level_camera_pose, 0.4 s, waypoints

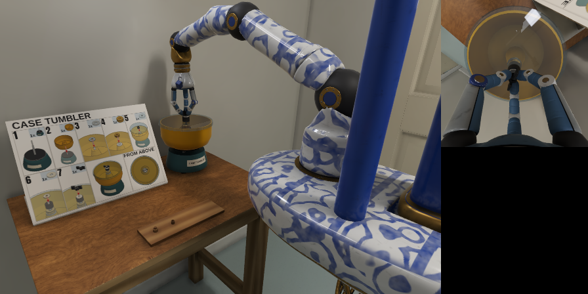R -129 282 1086, 5 100 -2, -85 6 52, 10, tips 0 -15 146, 10 5 145, -12 6 145. Base. Camera 510, 1 36 93, 100 -3 0
R468570521505600498415506552010t500500500i500500500m500500500 B500500500

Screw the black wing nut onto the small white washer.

R468571522501600496493504600000t500511495i496496497m504492497
